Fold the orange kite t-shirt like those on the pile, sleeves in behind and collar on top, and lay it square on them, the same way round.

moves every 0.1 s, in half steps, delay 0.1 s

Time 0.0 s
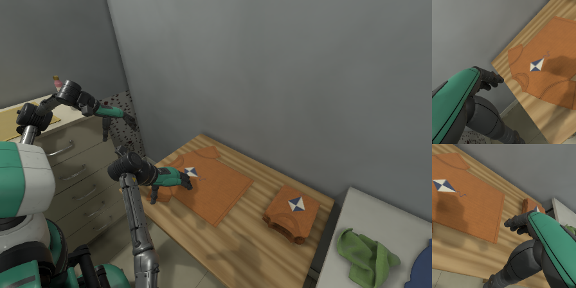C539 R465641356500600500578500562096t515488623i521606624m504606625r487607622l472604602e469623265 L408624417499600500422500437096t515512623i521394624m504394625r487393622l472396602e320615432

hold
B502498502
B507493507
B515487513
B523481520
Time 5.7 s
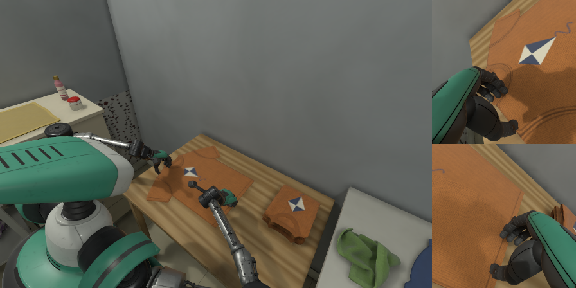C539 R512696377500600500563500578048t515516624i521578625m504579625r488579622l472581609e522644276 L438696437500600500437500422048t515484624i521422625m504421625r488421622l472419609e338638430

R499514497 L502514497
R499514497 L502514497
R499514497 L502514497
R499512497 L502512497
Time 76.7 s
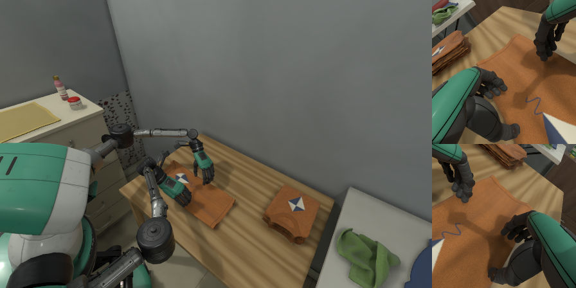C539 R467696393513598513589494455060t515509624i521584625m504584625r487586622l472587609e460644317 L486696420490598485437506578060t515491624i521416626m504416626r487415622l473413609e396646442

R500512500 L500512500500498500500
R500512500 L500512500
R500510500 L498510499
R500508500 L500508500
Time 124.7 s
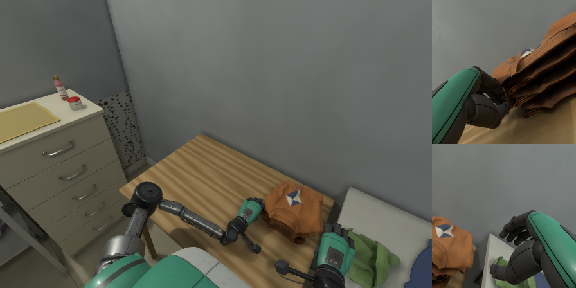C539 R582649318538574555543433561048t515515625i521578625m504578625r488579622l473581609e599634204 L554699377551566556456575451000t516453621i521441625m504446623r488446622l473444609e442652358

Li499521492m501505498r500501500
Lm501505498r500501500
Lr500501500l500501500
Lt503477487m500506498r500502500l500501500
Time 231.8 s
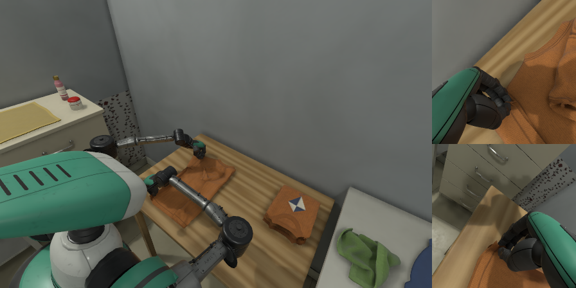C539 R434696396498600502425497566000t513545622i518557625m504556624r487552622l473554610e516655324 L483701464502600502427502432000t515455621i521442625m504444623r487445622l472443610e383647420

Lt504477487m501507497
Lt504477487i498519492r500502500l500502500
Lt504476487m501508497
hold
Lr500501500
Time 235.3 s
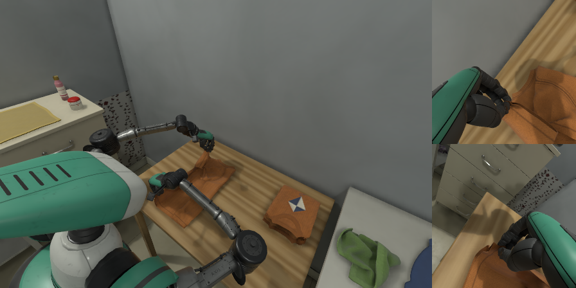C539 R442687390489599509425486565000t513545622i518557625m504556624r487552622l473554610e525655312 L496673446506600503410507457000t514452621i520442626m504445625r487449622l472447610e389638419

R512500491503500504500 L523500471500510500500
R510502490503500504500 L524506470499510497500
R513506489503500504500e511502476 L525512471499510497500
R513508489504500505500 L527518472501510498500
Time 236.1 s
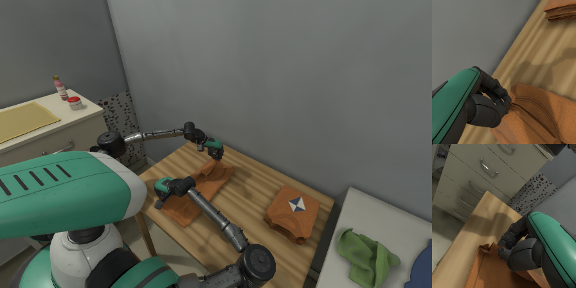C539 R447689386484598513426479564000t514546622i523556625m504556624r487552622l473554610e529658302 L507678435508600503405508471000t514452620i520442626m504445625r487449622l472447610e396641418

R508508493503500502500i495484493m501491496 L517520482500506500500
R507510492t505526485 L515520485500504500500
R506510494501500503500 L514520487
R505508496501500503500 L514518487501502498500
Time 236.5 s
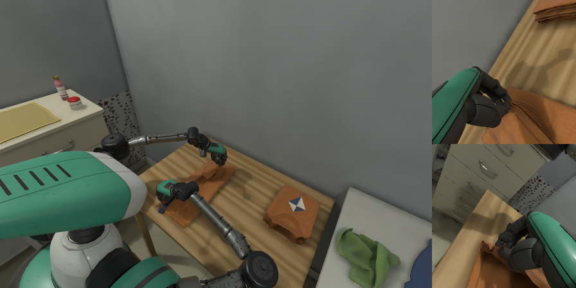C539 R449691384483597515427477564000t513548621i521554625m504556624r487552622l473554610e530660299 L511683431508600502403508476000t514452620i520442626m504445625r487449622l472447610e399643417

R506508497502500501500i499484492 L512518486501504498500
R506510494502500501500 L511518488500504500500
R506510494 L510518490e511502497
R505508496503500502500 L510520490500502500500e508502498
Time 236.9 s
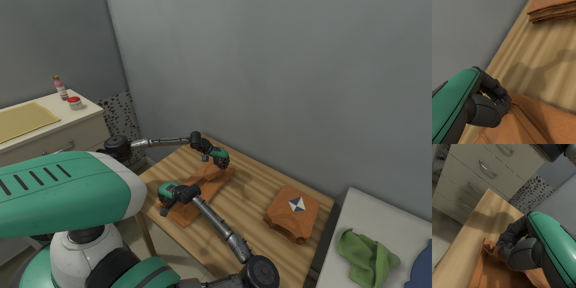C539 R450693383481597516427475564000t513548621i522554624m504556624r487552622l473554610e530661296 L513687429508600502403509478000t514452620i520442626m504445625r487449622l472447610e402645416

R504508497 L509520491500504500500
R504510497501500503500 L506520494
R502510497501500503500 L505518496500504500500
R501508498 L504518497
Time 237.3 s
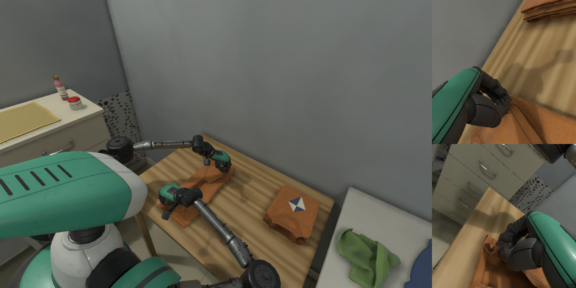C539 R451695383480596517428473564000t513548621i522554624m504556624r487552622l473554610e530663294 L515692427508600502402508480000t514452620i520442626m504445625r487449622l472447610e403646416

R501504498 L501510498
hold
hold
hold
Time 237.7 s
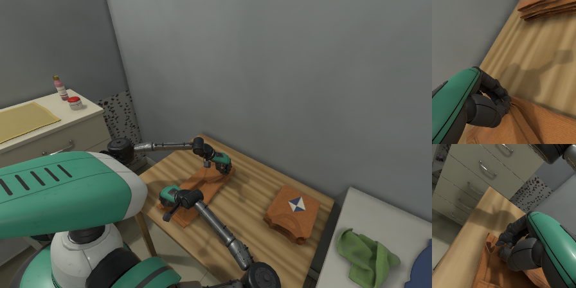C539 R451696382479596518428473563000t513548621i522554624m504556624r487552622l473554610e530663294 L515694427508600502402508481000t514452620i520442626m504445625r487449622l472447610e403647416

L500500500
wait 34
R501500498 L496502503
R504502497499500497500 L493506505
R505502496497500496500 L493508505
R505500496496500495500 L495504504
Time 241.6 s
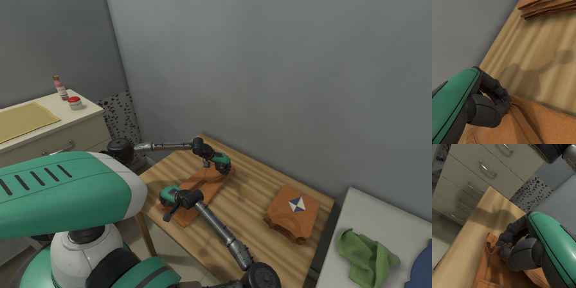C539 R452697382480596518427474564000t513548621i522554624m504556624r487552622l473554610e530663294 L515695428508600502402508481000t514452620i520442626m504445625r487449622l472447610e403648416

R505500496
R502500497497500496500t506525486i498484493m501491496 Lt505476487
R502498497497500496500t505517491i498488495m501493497r500501500l499501500 Lt504484492i500517493m501506497r500498500l500498500
R501496498497500496500t503501500i498498499m500498500r500505500l499505500 Lt502500500i500507497m501501499r500494500l500495500
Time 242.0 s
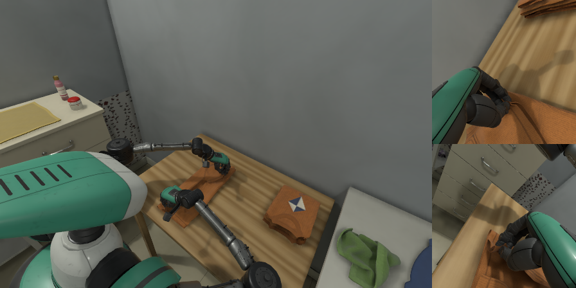C539 R453697381483597515427477564000t513548621i523554624m504556624r487552622l473554610e531662294 L514695428508600502402508481000t514452621i520442626m504445625r487449622l472447610e402648416

R501498498497500496500t502488503i498505501m500502501r500508500l499508500 L502498501t501512503i500499499m500496500r500492500l501494500
R502498497496500495500t502487504i498505501r500506500l500506500 Lt500514504i500499500m500497500l500494500
R504496497t502484502i498506500m500505500r500506500l500506500 L502498501t501517503i500496500m500494500r500494500l500494500
R503496499497498498500t500493501i499502500m500502500r500501500l500501500 L502496501t500508502m500497501l500495500
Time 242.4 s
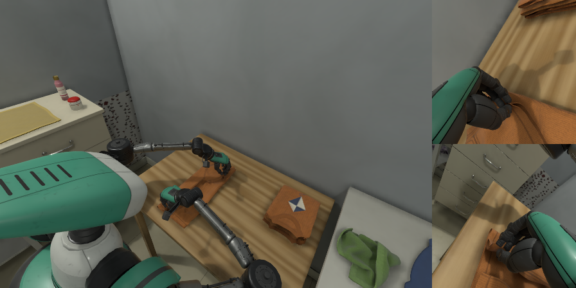C539 R453696381486598513426481565006t515537624i521558625m504558625r487559622l472561610e531661295 L515695428508600502402508481007t515463624i521441625m504441625r487441621l472440609e403648416

R502494497496498495500t500495500i500505500m500505500r500505500l500505500 L502494501t500505500i500495500m500496500r500495500l500494500
R502492497496500495500t500499500i501502500m500502500r500502500l500502500 L501492503t500501500i500497500
R502490497496500495500t500496500i501505500m500505500r500505500l500505500 L499490502t500503500i500496500m500496500r500496500l500495500
R504490497496500495500t500499500i500502500m500502500r500502500l500502500 L500488500t500502500i500498500l500498500
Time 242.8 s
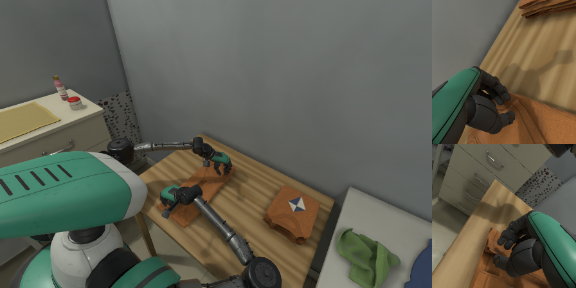C539 R454695380488599510425485565017t515530625i521563625m504563625r487563622l472565610e531659296 L515694429508600502402508481019t515470624i521436625m504437625r487436621l472434610e403647416

R505488496496500495500t500496500i500504500m500505500r500505500l500505500 L500486500t500504500i500496500m500496500r500496500l500496500
R506486494496502495500t500498500i500502500m500502500r500502500l500502500 L499486502t500502500i500498500m500498500r500498500l500498500
R506486494497506496500t500496500i500504500m500504500r500504500l500504500e504480497 L497484501t500503500i500497500m500497500r500497500l500497500
R508486493499510497500t500498500i500502500m500501500r500501500l500501500 L493484501
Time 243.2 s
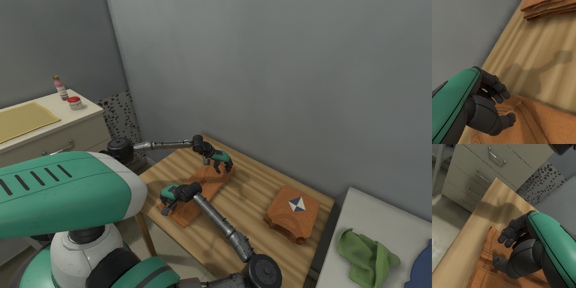C539 R455693379492599507426489566025t515527625i521567625m504567625r487567622l472570610e531656297 L515691429508600502402508481026t515474624i521433625m504433625r487432621l472430610e403646416

R511484492498514499500t500497500i500503500m500503500r500503500l500503500 L486482501t500503500i500497500m500497500r500497500l500497500
R512484491497514498500 L479484500500498500500
R515482490497514498500t500497500i500502500m500503500r500503500l500503500 L474480502t500503500i500498500m500498500r500498500l500498500
R516480488498514499500 L469480503499498502500i500498500m500498500r500498500l500498500
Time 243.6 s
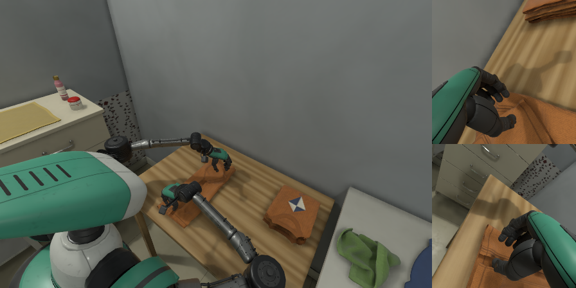C539 R458689378494600506432491573031t515524625i521570625m504570625r487571622l472573610e532653294 L512688429508600502402508480032t515476624i521430625m504430625r487429621l472427610e399645417

R518478487499514497500t500498500i500502500m500502500r500502500l500502500 L464478503t500502500
R521478487499514497500t500498500i500502500 L461476501t500502500i500498500m500498500r500498500l500498500
R521478487498514499500m500501500 L455474503499498502500i500499500m500499500e457484511
R524478486497514498500i500501500m500501500r500501500l500501500 L451474502m500499500e454482509
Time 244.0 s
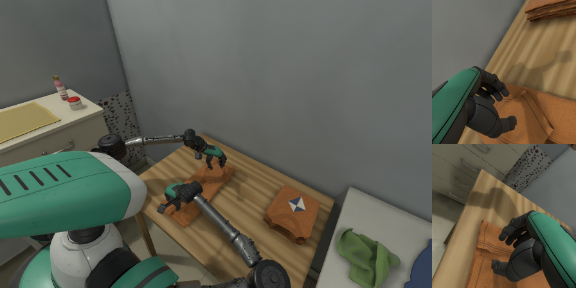C539 R462685375496600506440493580035t515522625i521572625m504572625r487573622l472575610e534651290 L504683430508600502403508479036t515479624i521427625m504427625r487427622l472425610e391642419

R525476484497514498500 L445474504
R524474486498514499500 L448474503500498500500
R515486490 L468486500
L488494500
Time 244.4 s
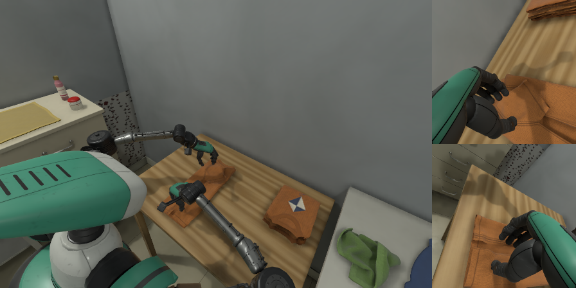C539 R467680372497600505449494586037t515521625i521573625m504573625r487574622l473575610e535648285 L493678430508600502403508477037t515479624i521427625m504427625r487427622l472425610e381641420

hold
R500500500
hold
hold
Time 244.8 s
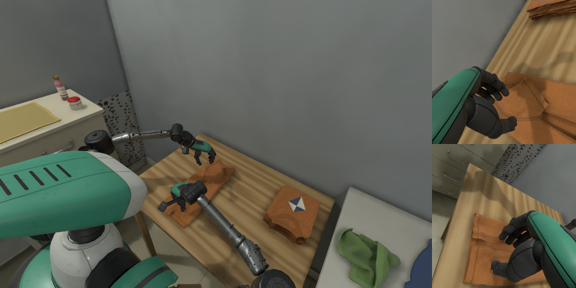C539 R468680372497600504449495586037t515521625i521573625m504573626r487574622l473575610e535648285 L493678430507600502403507477037t515479624i521427625m504427625r487427622l472425610e381641420

hold
R499498497
hold
hold
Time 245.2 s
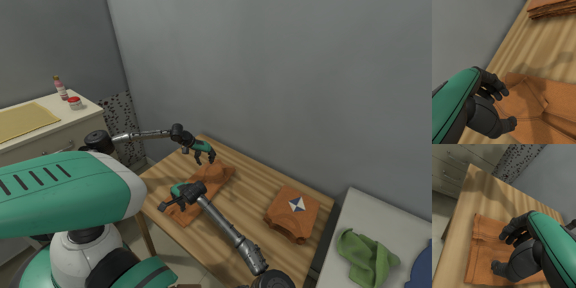C539 R468680372497600504448495586037t515521625i521573625m504573626r487574622l473575610e535648285 L493678430507600502403507477037t515479624i521427625m504427625r487427622l472425610e381641420

hold
B496502500
B485508501
B471515503
B462519504
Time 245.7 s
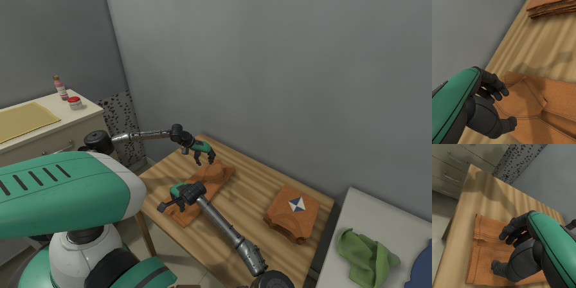C539 R466680371496600504448494586037t515521625i521573625m504573626r487574622l473575610e532648284 L491678430506600501403507477037t515479624i521427625m504427625r487427622l472425610e379641419

R489494496 B463519504
B472515503
B486507501
hold
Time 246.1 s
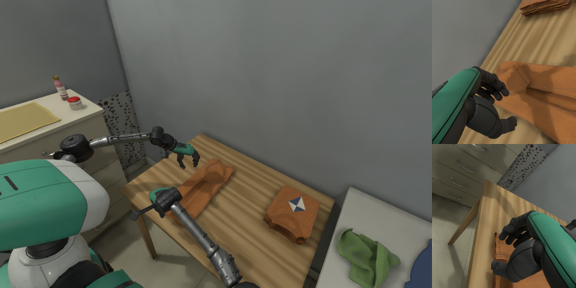C539 R447679364497600505447495585037t515521625i521573625m504573626r487574622l473575610e516648278 L471677423508600502403508476037t515479624i521427625m504427625r487427622l472425610e361641412

hold
R504500500500500500500
hold
hold
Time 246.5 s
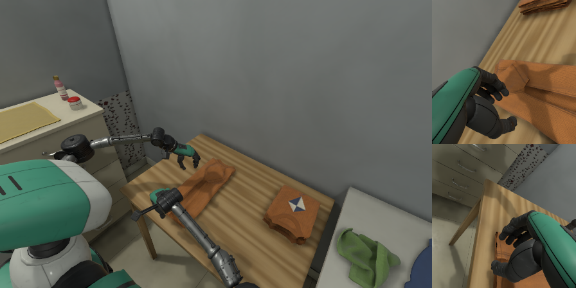C539 R449680365497600504448495585037t515521625i521573625m504573626r487574622l473575610e517648279 L473678424507600502403507476037t515479624i521427625m504427625r487427622l472425610e362641412

hold
hold
R500500500
hold
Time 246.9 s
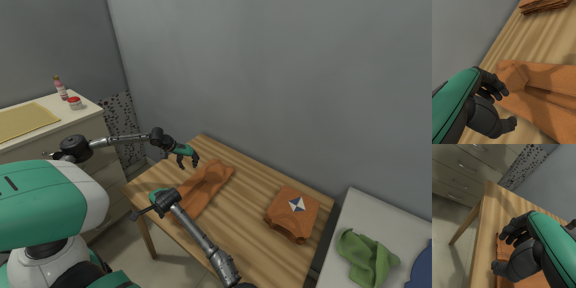C539 R449680364497600504448495585037t515521625i521573625m504573626r487574622l473575610e516648279 L473678423507600502403507476037t515479624i521427625m504427625r487427622l472425610e361641412

hold
R514502496499510502500 L481500480498496499500
R530504496500520504500m500499500 L466502463497494498500m500501500
R535504494500524504500 L458504456497494498500
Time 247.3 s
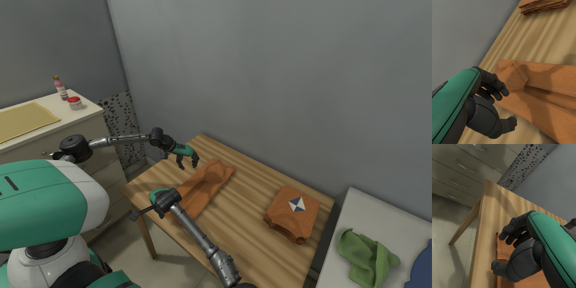C539 R449680364497600504450495586037t515521625i521573625m504573626r487574622l473575610e517648278 L471678422507600501403507475037t515479624i521427625m504427625r487426622l472425610e360641412

R532504492501524503500i500499500r500499500l500499500 L458504456496492500500t500499500r500501500l500501500
R531506494501524503500 L462506458494492499500
R531508494500524504500 L463506459495494497500
R528508495498524503500 L466508463497494498500
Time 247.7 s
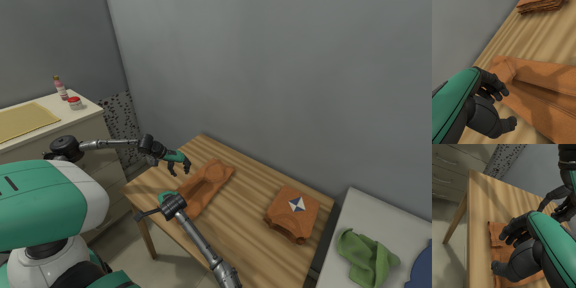C539 R456681363495600505466493594036t515521625i521572625m504572625r487573622l473575610e517648270 L463679413509600499405508469036t515479624i521427625m504428625r487427622l472425610e351642412

R525506496498524503500t500501500 L469508462496492500500e472496496
R522508498501524503500 L470510463494492499500i500501500
R521510500501524503500 L473510467494492499500
R516510500500522504500 L474510469496494500500
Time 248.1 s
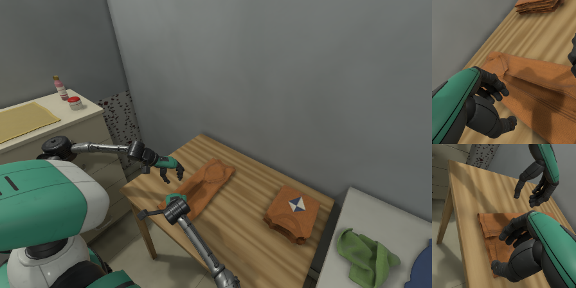C539 R463683362492600506486493599035t515522625i521572625m504572625r487573622l473575610e517649265 L456681403511599496407509463036t515478624i521428625m504428625r487427622l472426610e343642411

R513508501500522504500i500499500m500499500r500499500 L477510471496494500500r500501500
R510510503501520503500 L480512470496494500500t500499500m500501500
R509510505501518503500 L482512471498494499500
R509512505499516502500 L483514472498494499500
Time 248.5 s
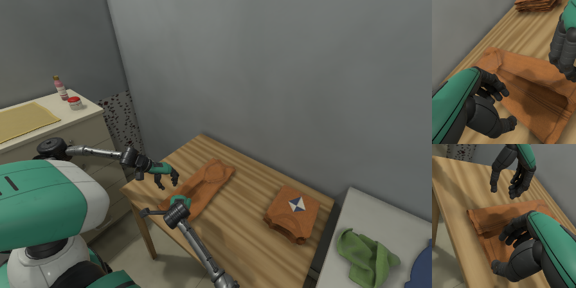C539 R465685363491599508500492600034t515522625i521571625m504571625r487572622l473575610e517650264 L451683398512599494409509459035t515478624i521428625m504428625r487428622l472426610e340643410

R510512503502516501500t500501500l500499500 L485514473l500501500
R507514504502516501500 L484516475498496499500i500501500
R505514503501514503500 L484518475498494499500
R505514503501514503500 L486520476499494502500
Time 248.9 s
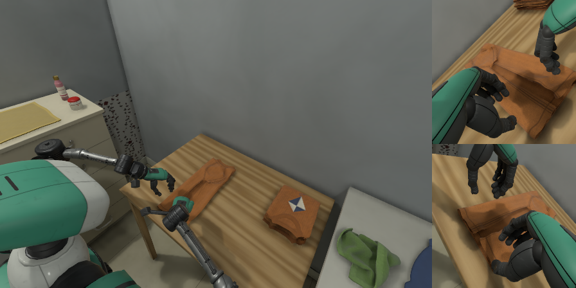C539 R467688364490599509512492599034t515522625i521571625m504571625r487572622l473574610e517651264 L448686392513599493411509456034t515478624i521428625m504429625r487428621l472426610e337644409

R507516504502516501500 L490520476499496502500t500499500
R505516503502516501500e500502504 L492522477498496499500m500501500
R503518502501516503500 L493522480498494499500
R502516501501516503500 L493524480498494499500
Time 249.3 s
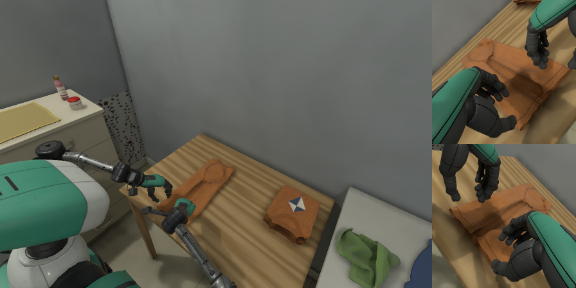C539 R468692365490599511525491597033t515523625i521571625m504571625r487572622l473574610e516653265 L446691387514599493413509452033t515477624i521429625m504429625r487428621l472426610e337647409

R501516498502514501500 L496522482498496499500e506504501
R500510500502508501500 L499514490
L499504497500498500500
hold
